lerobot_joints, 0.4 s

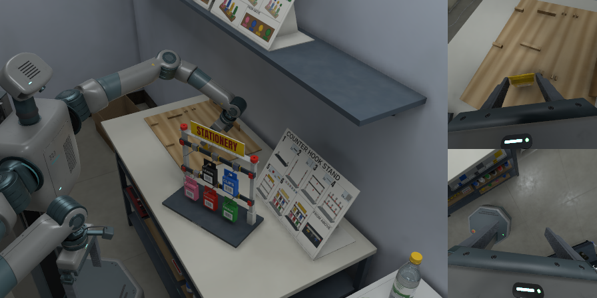R joints 102 83 -77 137 -70 105 -123, 353 -408 1014, 0 0 -100, 0 -100 0, 128. L joints 101 51 -130 74 -78 97 -6, 525 559 819, -52 23 -82, 40 92 0, 74. Torso joints 634. Base. Camera 800 -1083 1999, -10 80 -60, 99 12 0
{"right_j1.pos": 102.2, "right_j2.pos": 83.2, "right_j3.pos": -77.3, "right_j4.pos": 137.4, "right_j5.pos": -70.4, "right_j6.pos": 105.4, "right_j7.pos": -123.0, "right_grip.pos": 100, "left_j1.pos": 100.7, "left_j2.pos": 51.1, "left_j3.pos": -129.6, "left_j4.pos": 74.4, "left_j5.pos": -77.5, "left_j6.pos": 96.5, "left_j7.pos": -5.8, "left_grip.pos": 58, "t1.pos": 634.4, "forward.pos": 0.0, "left.pos": 0.0, "turn_left.pos": 0.0}

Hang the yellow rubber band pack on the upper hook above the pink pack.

{"right_j1.pos": 102.2, "right_j2.pos": 83.2, "right_j3.pos": -77.3, "right_j4.pos": 137.4, "right_j5.pos": -70.4, "right_j6.pos": 105.4, "right_j7.pos": -123.0, "right_grip.pos": 100, "left_j1.pos": 100.6, "left_j2.pos": 51.0, "left_j3.pos": -129.6, "left_j4.pos": 74.2, "left_j5.pos": -77.4, "left_j6.pos": 96.6, "left_j7.pos": -5.9, "left_grip.pos": 53, "t1.pos": 634.4, "forward.pos": 0.0, "left.pos": 0.0, "turn_left.pos": 0.0}
